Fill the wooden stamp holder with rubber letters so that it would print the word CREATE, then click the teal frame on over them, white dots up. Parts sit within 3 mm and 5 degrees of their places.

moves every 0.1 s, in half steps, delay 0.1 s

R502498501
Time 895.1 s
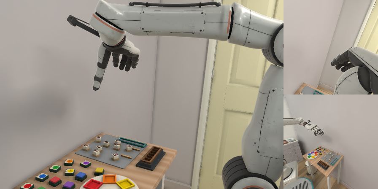C514 R471536461476587544535466587136t521485675i530648677m506649678r482650673l460647646e580502382

R502496501
R502488501e500488500
R502478501e500476500
R503466499e500464500
R503458499e500460500
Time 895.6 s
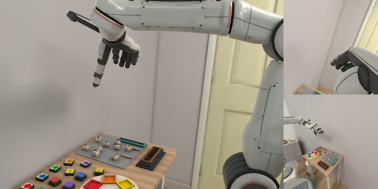C514 R471533461477587544535466587136t521485675i530648677m506649678r482650673l460647646e580500382

R502448501e500458500
R502450501e500458500
R502454501e500458500
R502456501e500458500
R502458501e500460500
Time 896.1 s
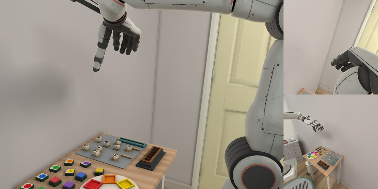C514 R471520461477587544535466587136t521485675i530648677m506649678r482650673l460647646e580489382

R502460501e500460500
R503458499e500460500
R503460499e500460500
R502460501e500460500
R502460501e500460500
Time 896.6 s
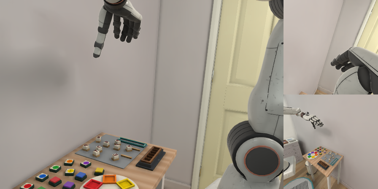C514 R471508461477587544535466587136t521485675i530648677m506649678r482650673l460647646e580477382

R502460501e500460500
R502460501e500458500
R502458501e500458500
R502456501e500458500
R503458499e500458500
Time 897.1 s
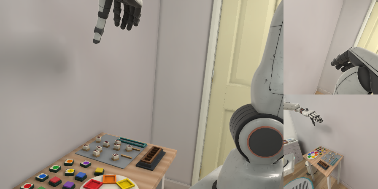C514 R471497461477587544535466587136t521485675i530648677m506649678r482650673l460647646e580466382

R503460499e500458500
R502464501e500458500
R502472501e500462500
R502486501e500478500
hold
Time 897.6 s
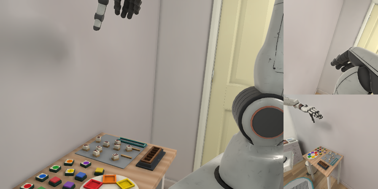C514 R471488461477587544535466587136t521485675i530648677m506649678r482650673l460647646e580455382

hold
hold
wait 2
B501498500
B503493500
B506484500
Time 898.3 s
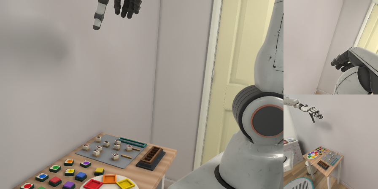C514 R471488461477587544535465587136t521485675i530648677m506649678r482650673l460647646e580454382

B510474500
B513465500
B516458500
B519452500
B521447500
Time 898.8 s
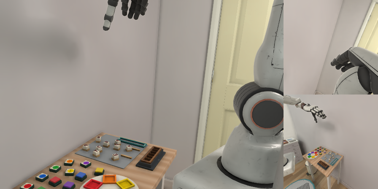C514 R478488476477587544535465587136t521484675i530648677m506649678r482650673l460647646e587454397

B523441500
B524438499
B524438499
B524437500
B523438500
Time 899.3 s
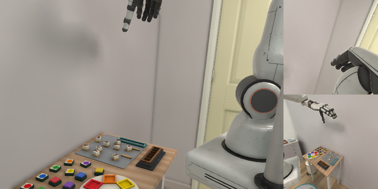C514 R492488508477587544535466587136t521484675i530648677m506649678r482650673l460647646e600454428

B523440500
B522444500
B520449500
B518454500
B515460500
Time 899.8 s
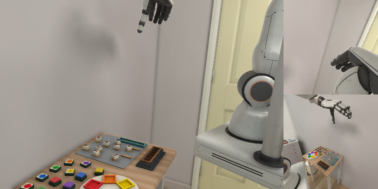C514 R506488539477587544535466587136t521484675i530648677m506649678r482650673l460647646e614454460

B512468500
B509478499
B505487500
hold
hold
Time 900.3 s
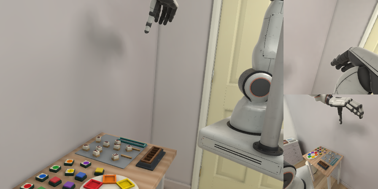C514 R512488555476587543535466587136t521484675i530648677m506649678r482650673l460647646e621454475

hold
hold
hold
hold
Ri498500500m500488500r500497501
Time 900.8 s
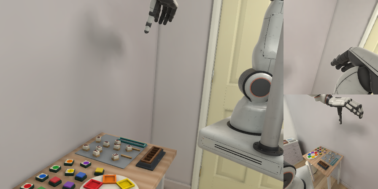C514 R512488554477587544535466587136t521484675i530648677m506649678r482650673l460647646e621454475

Ri496500500m500457491r500465500l501486506
Ri493500499m501426462r501423476l505444506
Ri494500499m503431441r503418439l510413476
Rm505461441r503447429l508429440
Rm503488472r502484452l504467438
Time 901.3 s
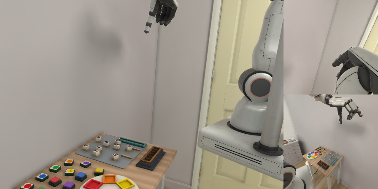C514 R512488554477587544535466587102t521484675i523648676m508567629r484562630l468569638e621454475

Rm500497490l500498464
Rm500500495r501499495l501501491
Rr501500497l501500497
Rl501500497
R503502499t500504501i499489502r500502496
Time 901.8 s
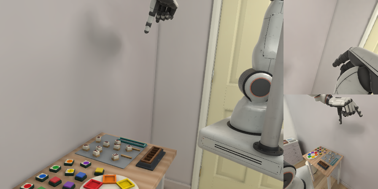C514 R512488554477587544535466587100t521484675i522648676m509562606r486555597l470555587e621454475

R501512494498498499500t500509501i499483502
R498530485496496495500t500512501i500483501
R492558467493492489500t500513500i500487500
R486580454490488485500t500512500i500488500
R485588447489486484500t500513500i500493500
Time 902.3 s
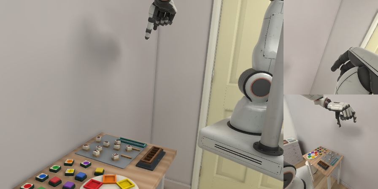C514 R511498549480590539529467590073t522500677i521627678m509562606r486557594l470555585e621454475

R488586446489486484500t500508500i500498500
R489586444489486484500t500510500i501490500m500500498r500500498l500500498
R489586444487486483500t500502500i500498500m500500499r499500500l500501500
R490584443487486483500t500503500i500497500l500500501
R493584442488486486500i500504500r500500501l500500501
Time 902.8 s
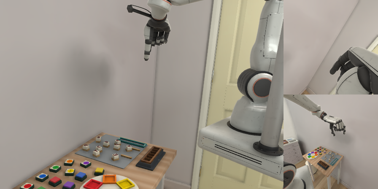C514 R507523533491595529512472595056t522512677i522617678m509562605r486557593l470556584e616454476

R497584440488486486500i500502500
R500582439488486486500m500500501
R501582440489486484500
R506582440489486484500
R509582438488486486500
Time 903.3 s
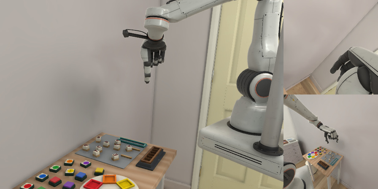C514 R507546515503598520496481598056t522513677i522619678m509562606r486557594l469555585e609454476

R512580437489486487500
R514578438490486485500
R515578437489486484500
R514578434488484486500
R515574437489484487500
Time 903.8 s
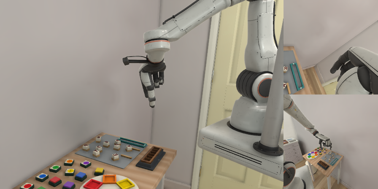C514 R510569497516598513481490598056t522513677i522619678m509562606r486557594l469555585e599455474

R517566440489486487500
R516554451490490489500
R510534468492494493500
R508520484495496497500
R504506493
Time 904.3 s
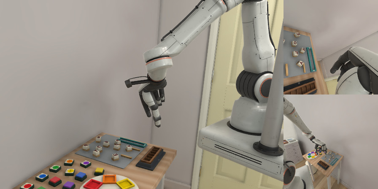C514 R514584484525596509470499595056t522513677i522619678m509562606r486557594l469555585e591457470

R503500499
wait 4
R502498501
hold
R502498501
hold
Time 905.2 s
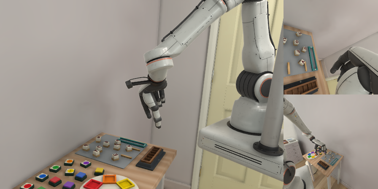C514 R514585483525597508470500595056t522513677i522619678m509562606r486557594l469555585e591457470

hold
R491502506496498500500t500504500i500496500
R477506514488494500500t500510500i500490500
R454510530479488504500t500512500i500488500
R431512545473482507500t500511500i500488500
R422514556470480510500t500510500i500489500
R424516559473478514500t500509500i500496500
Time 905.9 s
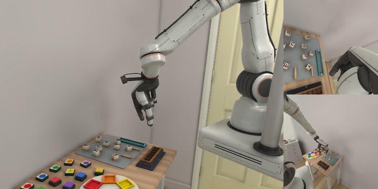C514 R504587488523597497461513591038t522525677i522607678m509562606r486557594l469555585e588457473

R435520561474478517500t500502500i500496500
R443524559477478519500t500503500
R452530555479476523500t500503499i500495499m500500499r500500499l501500499
R461534549481476524500t499501500i499499500m500499500r500500501l501500500
R468538541486480524500t500503500i500497500m500500499r500500499
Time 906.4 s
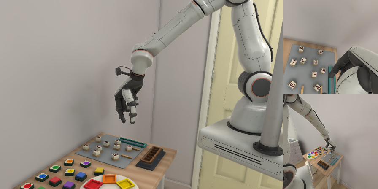C514 R486594503515596477440527575027t522533676i522599678m509562605r486557594l470555584e581460482

R474538531490484524500t500500501i500501501m500500501r500500501
R480536521497488524500t500504499i500496499m500500499r500500499l500500499
R483532516500492523500t500499500i500501500m500500501r500500501l500500501
R486528512504494521500l500500501
R488528509509496517500l500500501
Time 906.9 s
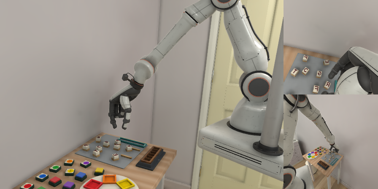C514 R477604510500596471425519563022t522536676i522597678m509562605r486557593l470555584e574463489

R489524503510498515500i499501500
R492520502512498512500r500500499
R493516503515500509500
R493514500519504507500
R496516500524504503500
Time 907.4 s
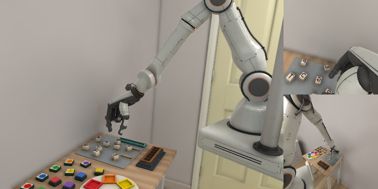C514 R473610512489597479421505561026t521534677i521600678m509562606r486557594l470555585e570466490

R499516497526504499500
R500510496525506497500
R501506494525506494500
R502504492526506492500
R503500488526506488500
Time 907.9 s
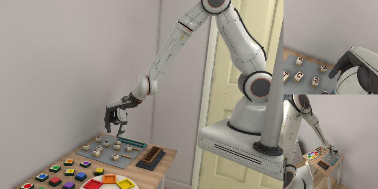C514 R472614513490599502424491564026t521534677i521600678m509562606r486557594l470555585e565468485

R504498486526506483500
R502498485527508479500
R502500485526508476500
R501500487525508473500
R499500490524508472500
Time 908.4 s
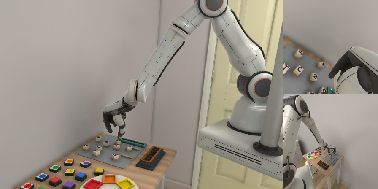C514 R473614510507596526427487567026t521534677i521600678m509562606r486557594l470555585e558472476

R498502496522508471500
R496504502522508471500
R498506508520510470500
R498508511519510469500
R500510512515508472500
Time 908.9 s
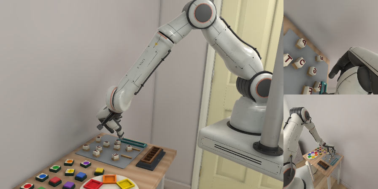C514 R474614511535583543430493571026t521534677i521600678m509562606r486557594l470555585e547483470

R501508510510506476500
R503504507508504484500
R504502505505502491500
R503500502502500497500
hold
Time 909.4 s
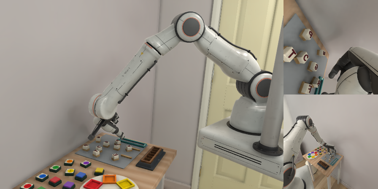C514 R475616513553570548433499574026t522534677i521600678m509562606r486557594l470555585e539494468

hold
Rt500501500
R502502501t500505500i500495500
R502508501
R503516499t500504500i500495500
R503520499500498500500l501500499
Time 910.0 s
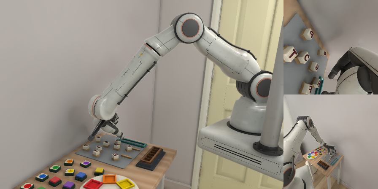C514 R475617514553570548433500574020t522537677i521596678m509562606r486557594l470555585e538495469

R503522499t500509498i501491498m500500497r500501498l501500497
R503522499t500501500i500499500m499500500r499500500l500500499
R503520499t500506499i501493499m500500498r500500499l500500499
R502516501t499497501i499502501m500500502r500500501l500500501
R502508501t500498501m500500501r500500501
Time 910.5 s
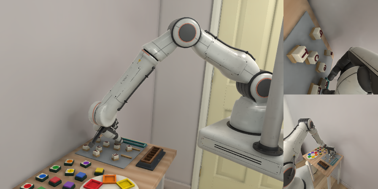C514 R475623513553570549432500574012t522543676i522591678m509562604r486557593l470555584e536499468

R503506499499498502500
R503502499
Ri500501500
hold
hold
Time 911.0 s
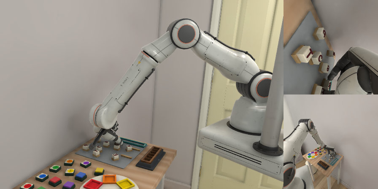C514 R475625514552570549432500573015t521540677i522592678m509562605r486557594l470555584e535499468

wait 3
R504496500
hold
R503498499
hold
Rt500504500i500497500
Rt500506500i500495500
Rt500506500
Rt500506500i500495500
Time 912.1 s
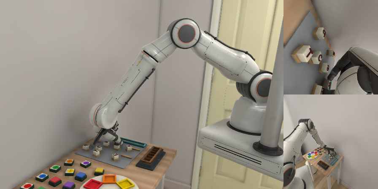C514 R475625513552570549432500573011t522544677i522590678m509562605r486557594l470555584e536499468

Rt499505500i500495500
Rt500501500i500499500
Rt501504498i501496498m500500499r500500499
Rt501508497i501493497m500500495r500500496l501500496
Rl501501496
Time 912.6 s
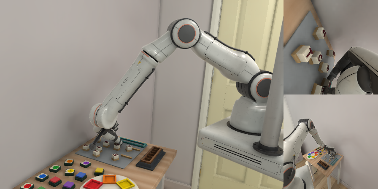C514 R475625513552570549432500573005t521547677i522587678m509562605r486557593l470555584e536499468

Rm500500495r500500496
Rm500500495r500500496l501501496
Rr500501496
Rm500500496r500501496l501501497
R502496501m500500496r500501496l500501497
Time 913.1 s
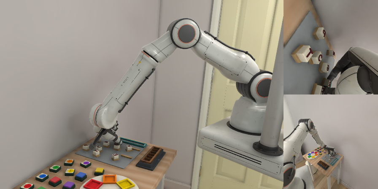C514 R475625513552570549432500573004t522548676i522586678m509562597r486557587l470557578e536499468

R502488501
R503480499m500500496r500501496l500501497
R503470499m500500496l500501497
R503464499
R509464496500498500500m500501497r499502498l500501499
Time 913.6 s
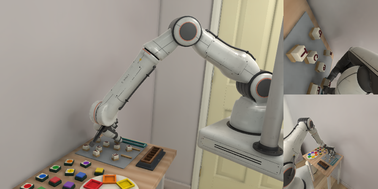C514 R475621513552570549432500573004t522548676i522586678m509562592r486558581l469559574e537497468

R520466491500494500500
R536472482500488500500
R553474474502484501500
R572482466503484499500
R585490460501484498500
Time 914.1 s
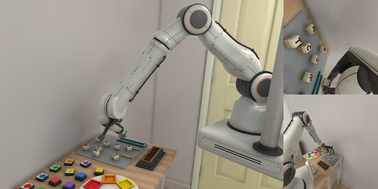C514 R482613510547570553426499567005t522548676i522586678m509563589r486560580l469560572e545486466

R590496456499482497500
R590498456498482499500
R591500457500484500500
R589502458501484498500
R576506464499484497500
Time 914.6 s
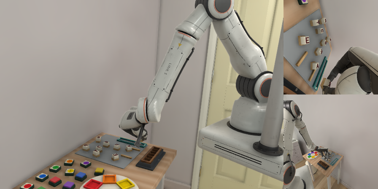C514 R505612498536570561415498553005t522548676i522586678m509563589r486560580l469560572e559474460

R560510473499484497500
R542512481499488497500
R525512489499494497500
R511514497
R504518500
